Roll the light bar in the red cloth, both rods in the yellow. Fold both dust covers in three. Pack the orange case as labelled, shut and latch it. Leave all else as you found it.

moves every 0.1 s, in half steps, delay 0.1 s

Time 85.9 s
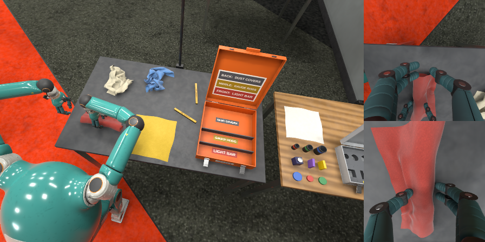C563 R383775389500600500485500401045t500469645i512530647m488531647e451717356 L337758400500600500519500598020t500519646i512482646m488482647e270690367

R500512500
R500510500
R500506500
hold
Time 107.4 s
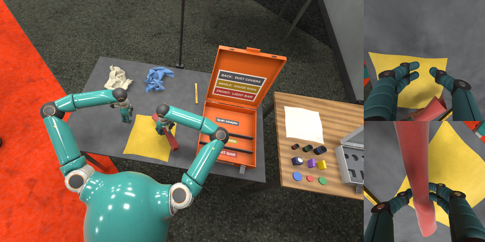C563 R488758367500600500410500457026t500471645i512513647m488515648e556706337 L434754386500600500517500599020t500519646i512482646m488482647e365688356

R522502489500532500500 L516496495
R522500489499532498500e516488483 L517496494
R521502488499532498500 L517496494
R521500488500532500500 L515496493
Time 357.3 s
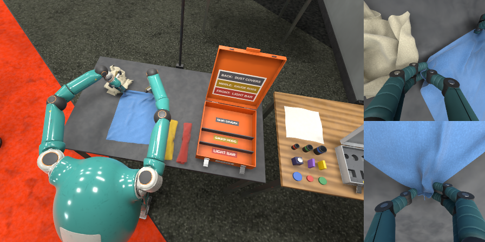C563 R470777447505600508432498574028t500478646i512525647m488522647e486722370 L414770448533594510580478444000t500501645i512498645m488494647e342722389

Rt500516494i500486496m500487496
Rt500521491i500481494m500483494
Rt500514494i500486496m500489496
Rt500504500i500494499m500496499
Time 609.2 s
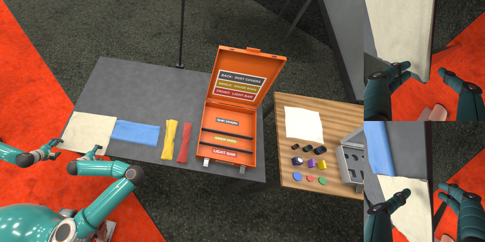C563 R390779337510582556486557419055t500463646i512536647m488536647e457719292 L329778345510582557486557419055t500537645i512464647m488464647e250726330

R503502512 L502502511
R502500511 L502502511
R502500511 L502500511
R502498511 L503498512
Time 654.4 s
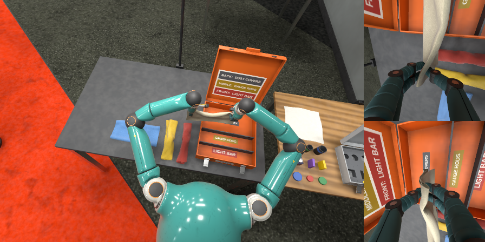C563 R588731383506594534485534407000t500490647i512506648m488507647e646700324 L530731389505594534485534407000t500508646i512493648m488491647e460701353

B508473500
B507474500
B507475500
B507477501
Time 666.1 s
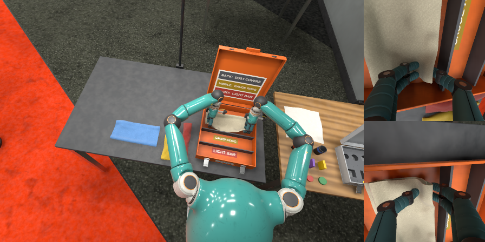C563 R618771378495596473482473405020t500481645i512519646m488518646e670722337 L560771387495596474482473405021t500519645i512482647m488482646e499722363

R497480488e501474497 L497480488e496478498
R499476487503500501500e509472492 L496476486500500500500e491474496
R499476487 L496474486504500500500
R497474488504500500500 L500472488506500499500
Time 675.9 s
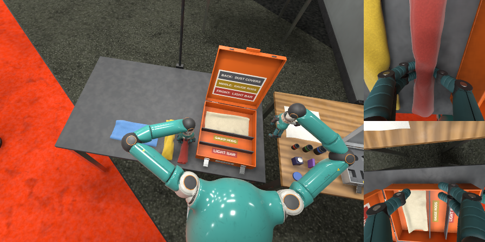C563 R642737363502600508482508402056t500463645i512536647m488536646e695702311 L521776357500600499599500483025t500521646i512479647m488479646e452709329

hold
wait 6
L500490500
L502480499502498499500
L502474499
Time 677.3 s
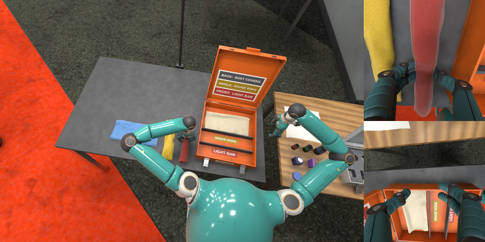C563 R642737363502600508482508402056t500463645i512536647m488536646e695702311 L521769357500600500599500484025t500521646i512480647m488479647e452707328

L500476500
L500484500
hold
hold
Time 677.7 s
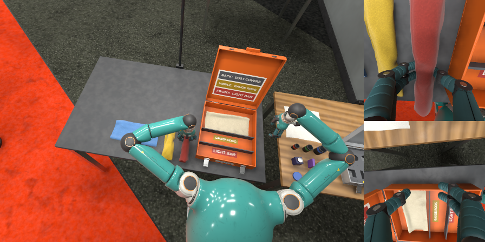C563 R642737363502600508482508402056t500463645i512536647m488536646e695702311 L521765357500600500599500484025t500521646i512480647m488479647e452706327

hold
hold
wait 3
L506476499500506500500
L511454498500512500500
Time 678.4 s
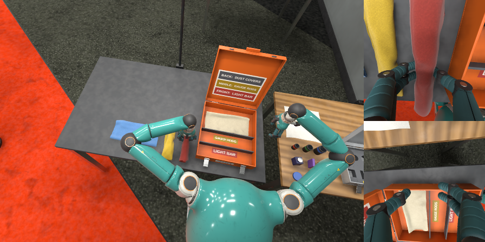C563 R642737363502600508482508402056t500463645i512536647m488536646e695702311 L521765357500600500599500484025t500521646i512480647m488479647e452706327

L513444499500514500500
L512446497500514500500
L514450496500514500500
L519456496500516500500
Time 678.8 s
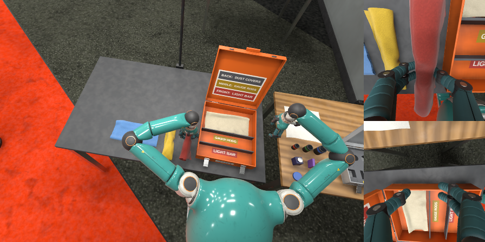C563 R642737363502600508482508402056t500463645i512536647m488536646e695702312 L524754356500600500596500473025t500521646i512480647m488479647e454703330

L525466494500522500500e520484518
L532476495500528500500
L535486493500532500500
L537490492500532500500
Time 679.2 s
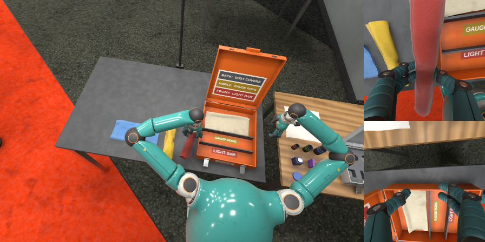C563 R642737363502600508482508402056t500463645i512536647m488536646e695702311 L529748355500600500591500459025t500521646i512480647m488479647e458701333

L540492492500532500500
L541492491500532500500
L541492491500534500500
L540492492500534500500
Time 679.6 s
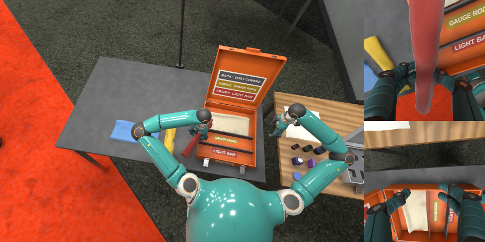C563 R642737363502600508482508402056t500463645i512536647m488536646e695702312 L537746354500600500579500439025t500521646i512480647m488479647e464701340

L540492492500532500500
L539492491499532498500e537490522
L540492490499532498500
L540494490500532500500
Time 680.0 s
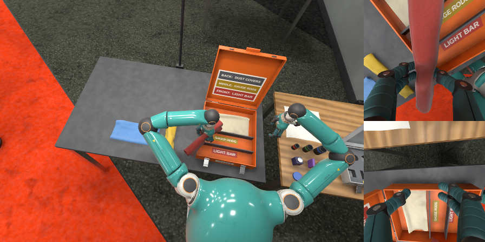C563 R642737363502600508482508402056t500463645i512536647m488536646e695702312 L545744352500600500562500421025t500521646i512480647m488479647e472700346

L539496491500530500500
L537498492499528498500
L537500492499528498500
L538500489497528499500
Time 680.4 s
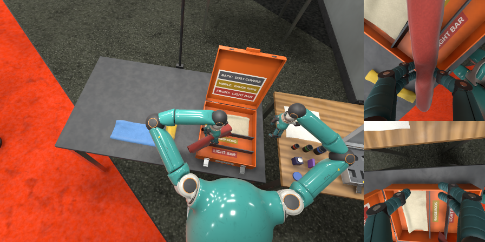C563 R642737363502600508482508402056t500463645i512536647m488536646e695702311 L554743350500600500542500409025t500521646i512480647m488479647e480699351

L538502489497528499500
L539502491500528500500
L539500491500528500500
L538500489499528498500e538496512
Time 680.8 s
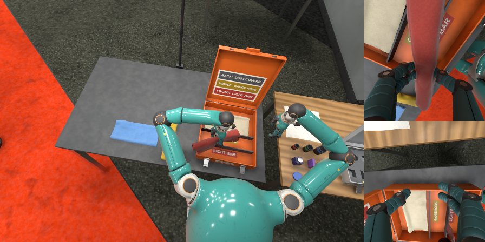C563 R642737363502600508482508402056t500463645i512536647m488536646e695702311 L562744348500600499522499403025t500521646i512480647m488479647e488700355

L536502490499528498500
L536502490497528499500
L538504489497528499500
L536506490499526498500
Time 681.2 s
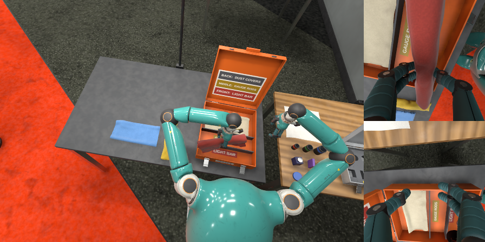C563 R642737363502600508482508402056t500463645i512536647m488536646e695702311 L570744345500600497501497400025t500521646i512480647m488479647e497700358

L534510491497520499500
L533514489496514500500
L533520489496512500500
L532520490497510499500
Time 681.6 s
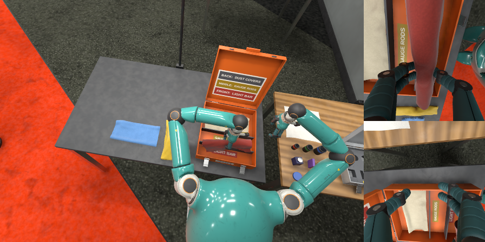C563 R642737363502600508482508402056t500463645i512536647m488536646e695702311 L578747343499600495485495401025t500521646i512480647m488480647e507703361

L519512493497506499500
hold
hold
hold
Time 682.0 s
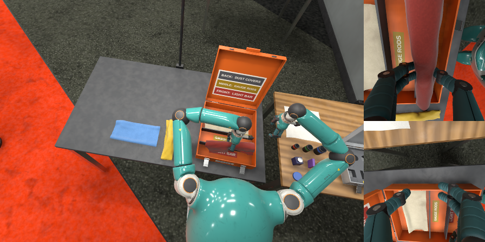C563 R642737363502600508482508402056t500463645i512536647m488536646e695702311 L582749342499600493481493402025t500521646i512480647m488480647e510704362

L500500500
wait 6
L501506502499502503500
L500514504500502504500
L500518504500502504500
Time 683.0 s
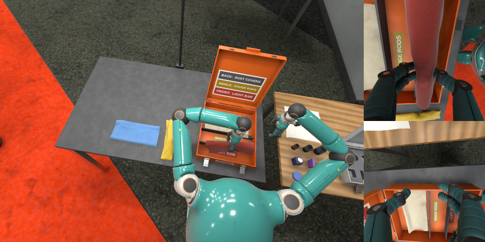C563 R642737363502600508482508402056t500463645i512536647m488536646e695702311 L582750342498600493481493402025t500521646i512480647m488480647e510704362

L502516503500502504500
L502516503500502504500
L502516503499502505500
L500516504499502505500e507500500
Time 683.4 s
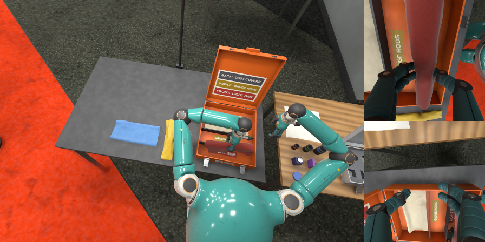C563 R642737363502600508482508402056t500463645i512536647m488536646e695702311 L582754343494600493479492402025t500521646i512480647m488480647e513707363

L500516504500502504500
L501514502500500504500
L500516500500500504500
L502516499499500503500
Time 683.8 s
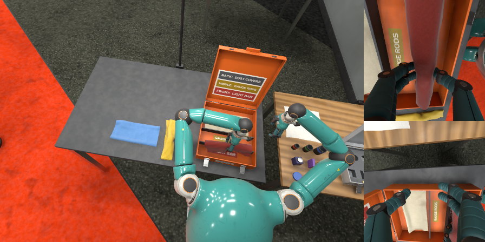C563 R642737363502600508482508402056t500463645i512536647m488536646e695702311 L582758343491599493479491403025t500521646i512480647m488480647e514707363

L501516497499500503500
L500514496499500503500
L499514494499500503500
L499512494499500503500
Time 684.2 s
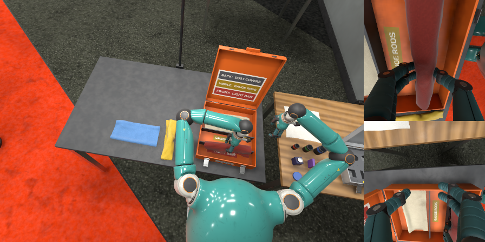C563 R642737363502600508482508402056t500463645i512536647m488536646e695702312 L582761343489599492479490403025t500521646i512480647m488480647e515709363

L499510491498500501500
L497508488
L496506486498500501500
L497506488498500501500
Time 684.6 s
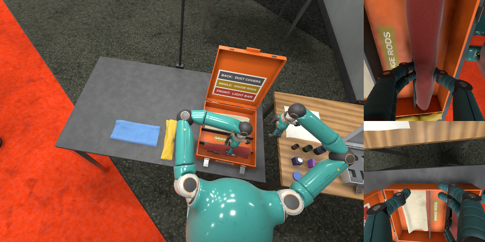C563 R642737363502600508482508402056t500463645i512536647m488536646e695702312 L581763340488599491479489403025t500521646i512480647m488480647e516710364

L499508487
L499508487497500499500
L499508487
L497508488497500502500
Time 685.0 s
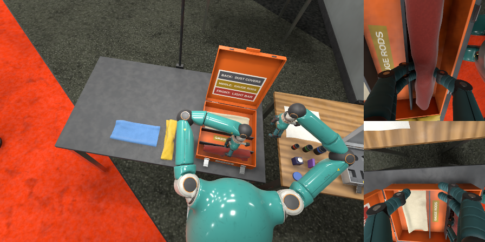C563 R642737363502600508482508402056t500463645i512536647m488536646e695702312 L581765338487599490479487403025t500521646i512480647m488480647e516711364

L497508488
hold
hold
hold
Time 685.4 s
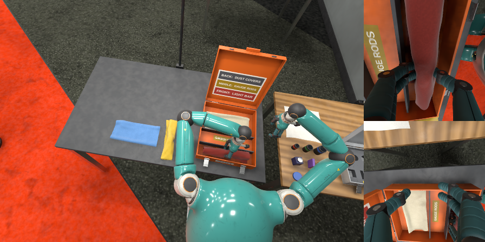C563 R642737363502600508482508402056t500463645i512536647m488536646e695702312 L581767336487598489479486403025t500521646i512480647m488480647e516712364

hold
hold
L500500500
L500504500500498500500
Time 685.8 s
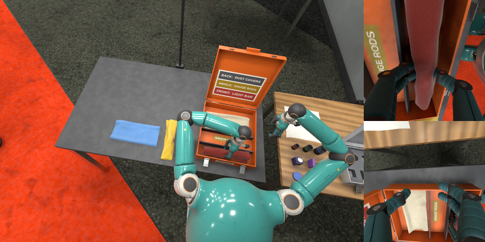C563 R642737363502600508482508402056t500463645i512536647m488536646e695702311 L581766336487598489479486403025t500521646i512480647m488480647e516712364

L500506500
L500508500
L500508500499500498500
L500506500
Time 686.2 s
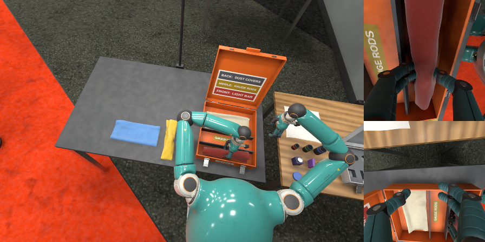C563 R642737363502600508482508402056t500463645i512536647m488536646e695702311 L581768336487598489480486403025t500521646i512480647m488480647e516713364

L500506500
L500506500
L500508500
L500510500
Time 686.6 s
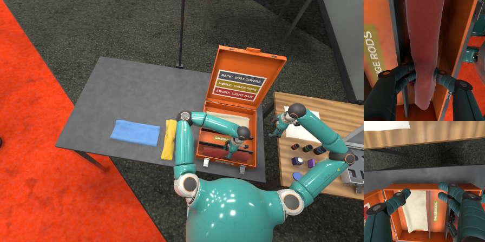C563 R642737363502600508482508402056t500463645i512536647m488536646e695702311 L581769336488599488480486403025t500521646i512480647m488480647e516714364

L501498502
hold
hold
hold
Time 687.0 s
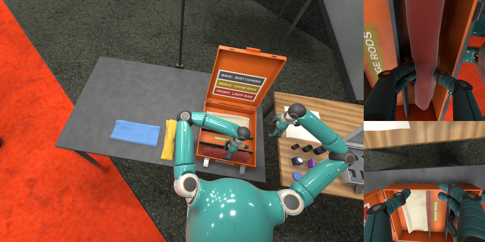C563 R642737363502600508482508402056t500463645i512536647m488536646e695702312 L581769336488599488480486403025t500522646i512480647m488480647e516714364

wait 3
L500500500
L499500498501500502500
L499500498500500504500
L499500498501502506500
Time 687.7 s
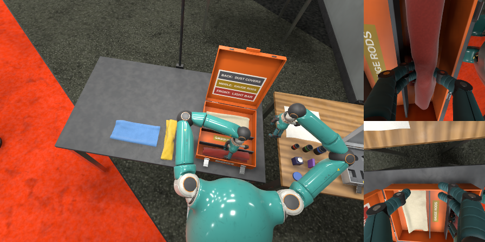C563 R642737363502600508482508402056t500463645i512536647m488536646e695702312 L581769335487598489480486403025t500522646i512480647m488480647e516714364

L501500497500502504500
L500502496500500504500
L500502496500500504500
hold
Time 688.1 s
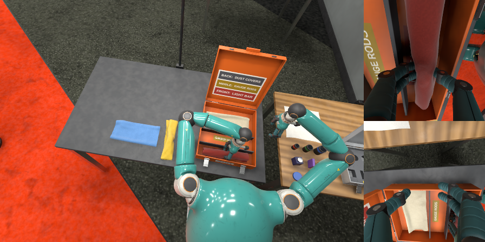C563 R642737363502600508482508402056t500463645i512536647m488536646e695702312 L580770335483598489480486403025t500522646i512480647m488480647e518714364

L500502500499500503500
L500504500
L500504500
L500502500501500502500
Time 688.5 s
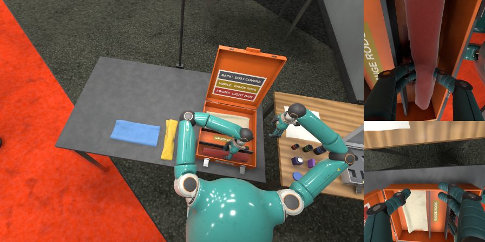C563 R642737363502600508482508402056t500463645i512536647m488536646e695702312 L580770335481598489480485403025t500522646i512480647m488480647e519714364

L500502500
hold
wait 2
L499500498t500481493i500514495m500515496
Lt500488496i500508497m500509497
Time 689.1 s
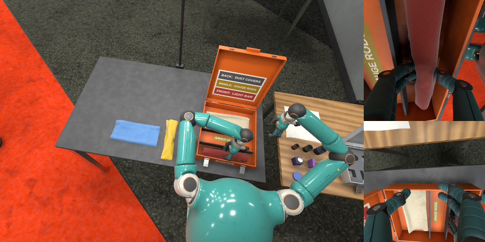C563 R642737363502600508482508402056t500463645i512536647m488536646e695702311 L580771335481598490480486403025t500522646i512480647m488480647e520714364

L501498497t500498499i500500499m500501499
Lt500503500i500496500m500497500
L501496497t500504500m500497500
L499496498i500497500m500497500
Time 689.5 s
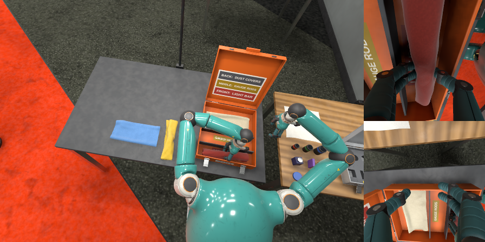C563 R642737363502600508482508402056t500463645i512536647m488536646e695702312 L580770334481598489480486403028t500523646i512478647m488478647e520714364

L499496498t500504500i500497500m500498500
hold
L499498498t500504500i500498500m500501500
Lm500501500
hold
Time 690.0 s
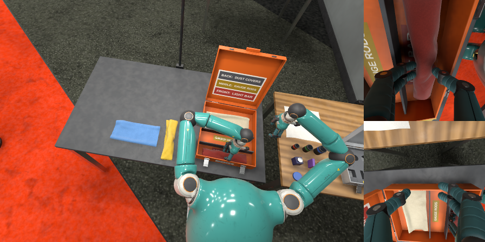C563 R642737363502600508482508402056t500463645i512536647m488536646e695702312 L580770334481598489480485403032t500525645i512476646m488476647e520714364

Li500499499
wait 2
L501492497501500497500t500504500
L501484497
L499478498502500496500i500500501
L497478499504500495500t500501501
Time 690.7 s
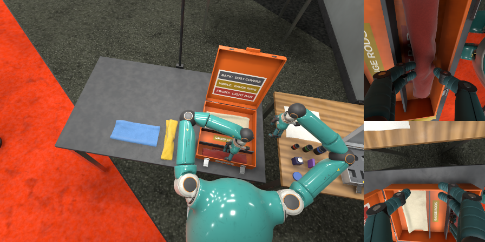C563 R642737363502600508482508402056t500463645i512536647m488536646e695702312 L580767334482598490480486403035t500527645i512475646m488476647e520713364

L498478501503500493500t500499501
L497478502503498493500t500497500i500501500
L496478505504498495500
L496478505504498495500
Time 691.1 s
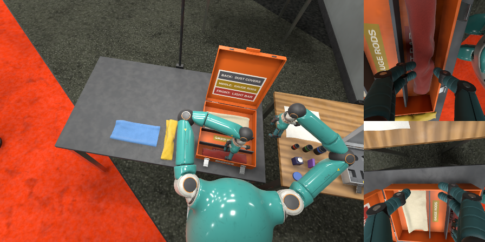C563 R642737363502600508482508402056t500463645i512536647m488536646e695702311 L580762334487599493480490402033t500526646i512476647m488476647e516709363

L496478505504498495500
L495478503504498495500
L495478503504498495500
L495480503504498495500
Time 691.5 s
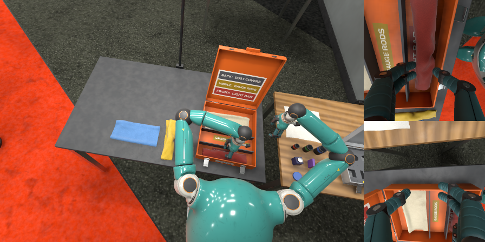C563 R642737363502600508482508402056t500463645i512536647m488536646e695702311 L579757335491599496482494402033t500526645i512476647m488476647e513707363

L498488504
hold
L500500500
hold
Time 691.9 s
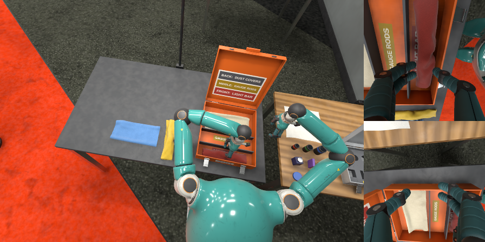C563 R642737363502600508482508402056t500463645i512536647m488536646e695702311 L578756335492600496482495402033t500526645i512476647m488476647e512706362

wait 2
L472494512501486497500t500508500i500492500m500491500e461490493
L443488522502474496500t500514500i500486500m500486500
L428484525504468495500
L430484524504468495500
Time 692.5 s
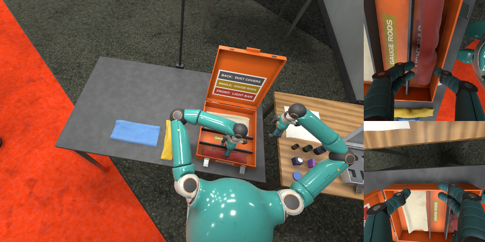C563 R642737363502600508482508402056t500463645i512536647m488536646e695702311 L573754338494600497491496400045t500532645i512470647m488470647e504704361

L433484524502466496500i500497500
L435486523502466496500
L435488523502468496500e420490460
L435490523503468498500
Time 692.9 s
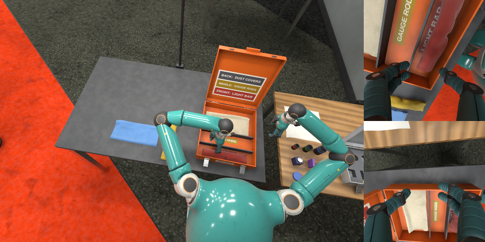C563 R642737363502600508482508402056t500463645i512536647m488536646e695702311 L558751343499600498516498401060t500539645i512462647m488463647e486704355

L441492522503468498500
L444498520502468499500
L446502519500468500500
L446502519498468501500
